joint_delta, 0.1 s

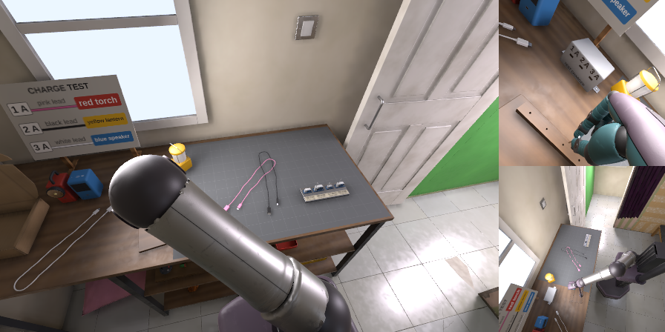R joints -52 51 -21 96 -2 1 29, 546 320 74, 0 0 -100, 96 26 0, 0, tips 15 39 125, 16 53 126, 7 44 72, -10 41 64, -21 40 58. Torso joints 704. Base. Camera 19 135 808, 65 -18 -74, -26 -97 0

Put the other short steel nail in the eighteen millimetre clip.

R536418521553500492494500t500502499i501497500m500500500r500500500l499500500
